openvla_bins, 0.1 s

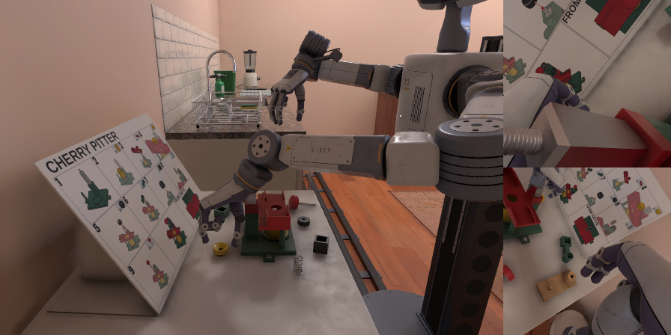R 107 -141 914, 1 94 33, -82 20 -53, 62, tips 15 8 125, 24 85 126, 6 86 125, -10 40 66, -21 39 59. L -67 153 677, -4 99 13, 97 7 -23, 32, tips 15 -14 124, 15 -79 125, 6 -43 74, -10 -40 66, -22 -39 60. Camera 402, -1 -94 -33

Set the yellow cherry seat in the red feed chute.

128 128 128 128 128 128 165 128 128 128 128 128 128 128 128 128 128 128 128 128 128 128 128 131 129 128 128 128 64 128 123 127 128 132 127 127 128 127 128 128 128 127 128 127
